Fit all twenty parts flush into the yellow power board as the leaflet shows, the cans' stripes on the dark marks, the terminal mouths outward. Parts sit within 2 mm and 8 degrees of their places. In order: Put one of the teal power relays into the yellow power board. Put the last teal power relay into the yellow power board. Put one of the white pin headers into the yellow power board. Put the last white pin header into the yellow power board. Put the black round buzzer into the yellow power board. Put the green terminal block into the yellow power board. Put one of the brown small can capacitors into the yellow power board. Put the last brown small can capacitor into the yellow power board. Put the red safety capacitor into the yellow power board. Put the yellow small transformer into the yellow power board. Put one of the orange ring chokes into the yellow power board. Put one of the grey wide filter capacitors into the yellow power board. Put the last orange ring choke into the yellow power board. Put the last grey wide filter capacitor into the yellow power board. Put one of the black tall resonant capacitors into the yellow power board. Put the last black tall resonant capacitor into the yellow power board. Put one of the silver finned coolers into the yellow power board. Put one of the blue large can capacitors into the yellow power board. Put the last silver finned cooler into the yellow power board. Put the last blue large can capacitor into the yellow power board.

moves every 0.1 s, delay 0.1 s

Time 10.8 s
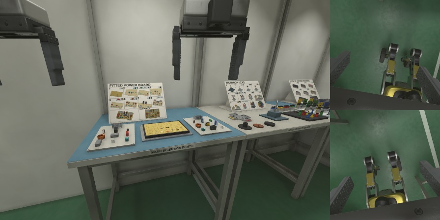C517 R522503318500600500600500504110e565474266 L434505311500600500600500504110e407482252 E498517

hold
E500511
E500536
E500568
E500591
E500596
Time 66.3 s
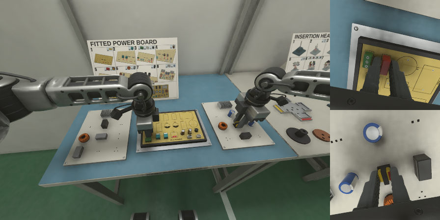C546 R579604331500600500510500401019e620528275 L485602318500600500490500600016e415542300 E498546

R500494500 L500497500
R498486499 L500493500
R493476498 L500488500
R485471497 L498486500
R474470496 L493488500500503500500
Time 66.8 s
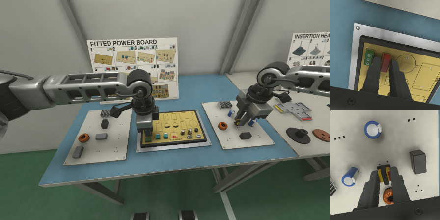C546 R578598330500600500510500401019e621527274 L485599318500600500490500600016e415541300 E498546

R463473493 L484492499500508500500
R453475491 L471494499500514500500
R447478490e478484526 L458495498500519500530
R445484490e473484529 L447497497500524500500
R445489490e470486529 L441499497500528500500
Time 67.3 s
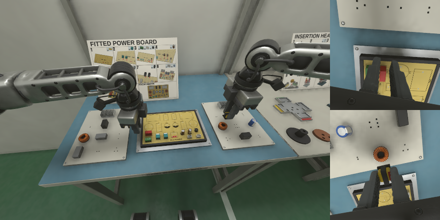C546 R557584326500600500510500401019e614521283 L472594317500600500510500600030e404538294 E498546

R445495489 L440502497500529500500
R445501489 L439504497500529501500
R445507490 L439506497499529501500
R448511491 L442507497499528500500
R455516492 L450508497500524500500
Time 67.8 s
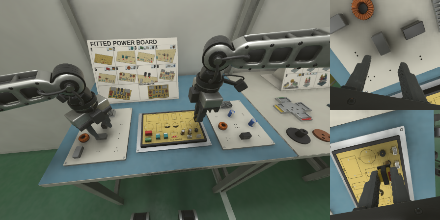C546 R527582321500600500510500401019e595516299 L440595316500600500559500581046e382536272 E498546

R465521493 L461509498500519501500
R477525495 L474510499500513501500
R487523498 L485508499500508501500
R495512499 L494504499
R499503500 L498501500
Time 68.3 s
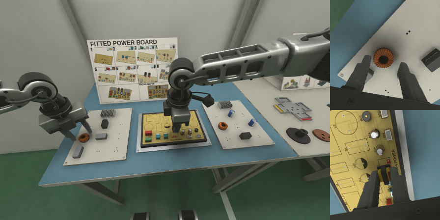C546 R510593318500600500510500401019e580521307 L421600315500600500581500559046e376536259 E498546

Re498496500
hold
hold
R500504500500501500500 L501504500
R500509500 L501507500
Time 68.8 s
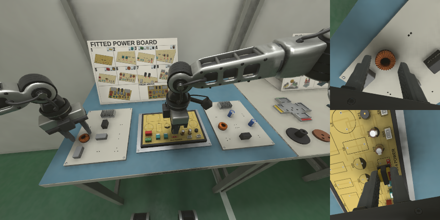C546 R510595318500600500510500401019e579521307 L421601315500600500581500559046e376536259 E498546

R500512500 L500509500
R500511500 L500509500
R500508500 L500508500
R500506500 L500505500500500500460
R500505500 L500503500500500500460
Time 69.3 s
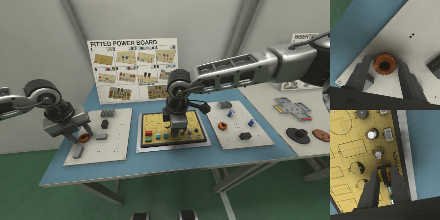C546 R510600318500600500509500400019e579524308 L421605315500600500581500559046e376538260 E498546

R500505500 L500501500500500499465
R500503500
L500502500500500500500
hold
hold
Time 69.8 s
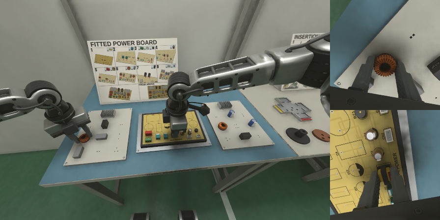C546 R510601318500600500509500400019e578525308 L421605315500600500581500559035e376538260 E498546

hold
hold
R500500500
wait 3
R500500501500500500510
R500500501500500500507
hold
hold
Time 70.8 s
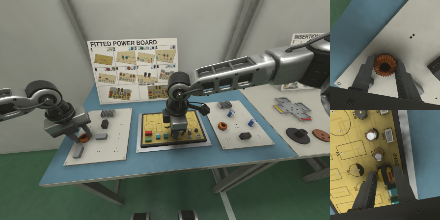C546 R510601318500600500509500400026e578525308 L421605315500600500581500559035e376538260 E498546

R500499500 L499499500
R500497500 L499494500
R500493499 L502487500
R500489499 L507483501
R502487500 L514481503
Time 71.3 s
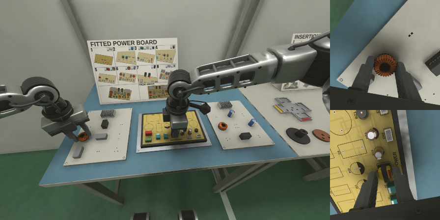C546 R510599318500600500509500400026e579524308 L421602315500600500581500559035e376537259 E498546

R506489502 L524481505
R514492503 L534482507
R524494505 L543483509
R534496508500500500520 L548484510
R543498510 L550487510
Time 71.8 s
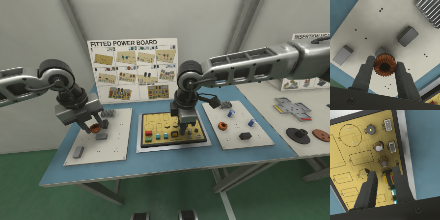C546 R518594319500600500509500400026e585521305 L439592318500600500581500559035e381536271 E498546

R549500510 L550490510e531496538
R551501510 L550494510e534496536
R551504511 L549497509e535498532
R550506511500499499500 L549501509
R548508510 L547504509
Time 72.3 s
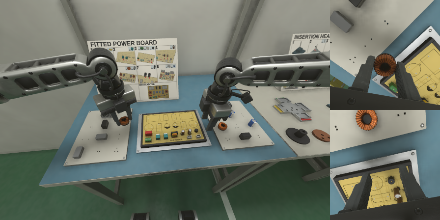C546 R544596325500600500510500400046e605523293 L465589323500600500581500559035e399536291 E498546

R542509509 L541507508
R533509508 L533510507
R521510505 L522513505
R512508503 L512513503
R505504501 L504507501
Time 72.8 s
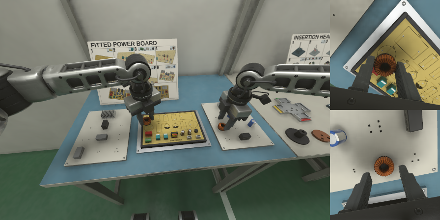C546 R562601329500600500510500401046e614527283 L483594327500600500581500559035e416538301 E498546

hold
hold
L500507500
L500514500
L500515500
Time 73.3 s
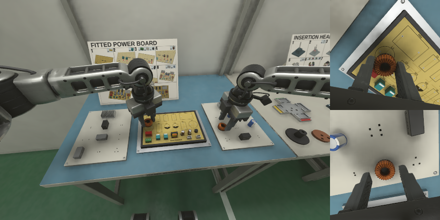C546 R563601329500600500510500401046e615527283 L484597327500600500581500559035e417540301 E498546

L500512500
L500508500
L500506500
L500505500
L500505500
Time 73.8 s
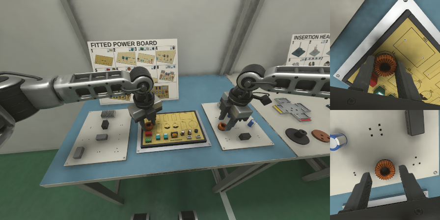C546 R563601329500600500510500401046e615527283 L484603327500600500581500559035e417543301 E498546

L500503500
hold
hold
L500500500
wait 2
R500500500
L500500500500500500510
L500500500500500500505
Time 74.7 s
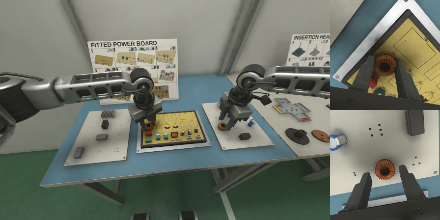C546 R563601329500600500510500401046e615527283 L484603327500600500581500559035e417543301 E498546

hold
hold
L500499500
L500496500
L500492500
L500488500
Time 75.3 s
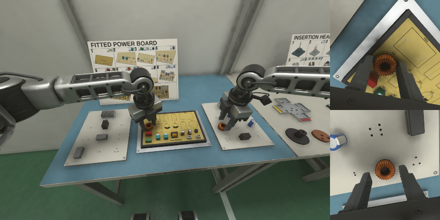C546 R563601329500600500510500401046e615527283 L484603327500600500581500559040e417543301 E498546

L498486499500499500500
L493488498500496500500
L484490497500490500500
L473493494500483500500
L462496491500476500491
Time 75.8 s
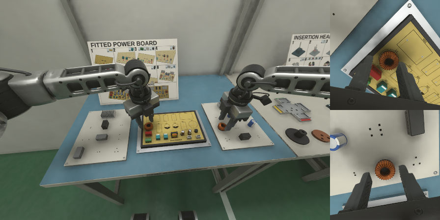C546 R563601329500600500510500401046e615527283 L480596326500600500577500564040e413540299 E498546

L452500489500469500500
L446502488499465500500
L444505487499464500500
L447507487500465500500
L454509489500470500500
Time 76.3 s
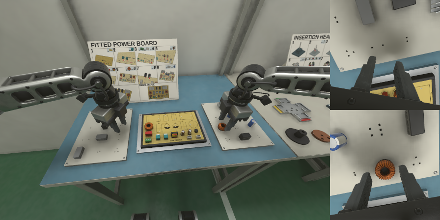C546 R563601329500600500510500401046e615527283 L455596321500600500529500596031e392540284 E498546

L464510492500476501500
L476511494499484501500
L486510497499491500500
L494506499
hold
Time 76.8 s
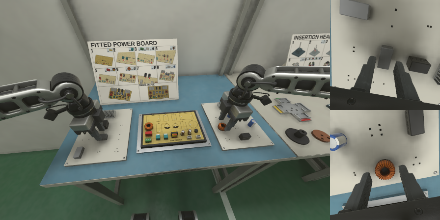C546 R563601329500600500510500401046e615527283 L438601316500600500490500600031e382541271 E498546

hold
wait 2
L500503500
L500506500
L500509500
L500509500
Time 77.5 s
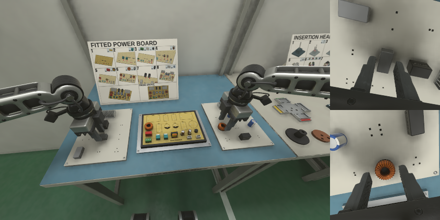C546 R563601329500600500510500401046e615527283 L437603316500600500490500600031e382541271 E498546

L500507500
L501505500500500500469
L501503500
L500502500
hold
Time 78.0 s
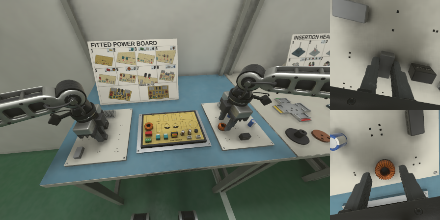C546 R563601329500600500510500401046e615527283 L437606316500600500490500600020e382542271 E498546

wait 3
L500496499
L500490500
L504488501501503500500
L510489501500508500500
L519490504500515500500e510495516
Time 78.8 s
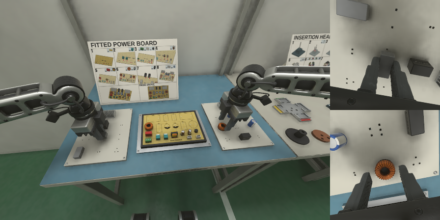C546 R563601329500600500510500401046e615527283 L439603316500600500493500600020e382541271 E498546

L527489506500522500500
L537489507500529500500
L543490508500533500500
L545491508500535500500
L545491508500536500500
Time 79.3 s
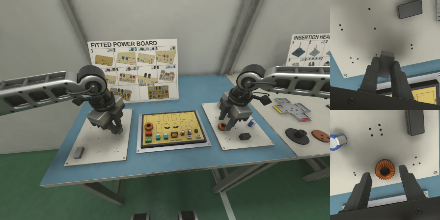C546 R563601329500600500510500401046e615527283 L457597320500600500542500591020e392540284 E498546

L545493508500536500500
L545495509501535500500
L545497509501535499500
L545498508500535499500
L539500507500531500500
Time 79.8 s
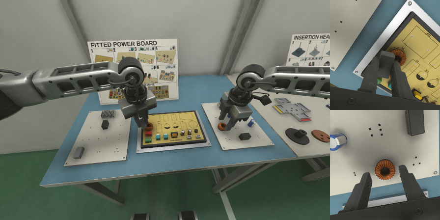C546 R563601329500600500510500401046e615527283 L481594324500600500589500545020e411539299 E498546

L532502506500526500500
L522504504500518499500
L513506502501511499500
L506504501501505500500
hold
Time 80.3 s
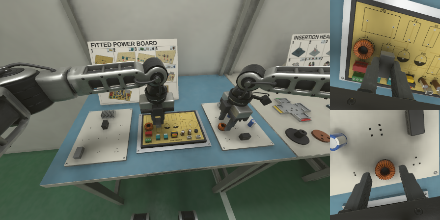C546 R563601329500600500510500401046e615527283 L494596327500600500599500510020e425540304 E498546

hold
hold
R500504500 L500506500
R500507500 L500512500
R500510500 L500514500
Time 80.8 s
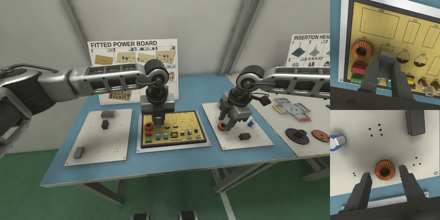C546 R563602329500600500510500401046e615527283 L495598327500600500599500510020e426540304 E498546

R500510500 L500512500
R500508499 L500509500
R499504500500500500460 L500506500
R499502500500500500460 L500505500
R500502500500500500460 L500505500
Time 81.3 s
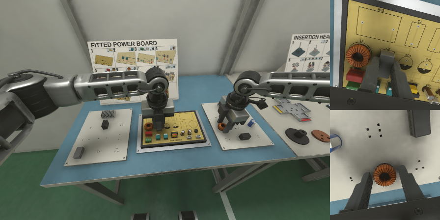C546 R563606329500600500510500401035e614529284 L495603327500600500599500510020e426543304 E498546

R501501500500500501490
R501501500500500500490
R500502500500500500490
hold
hold
hold
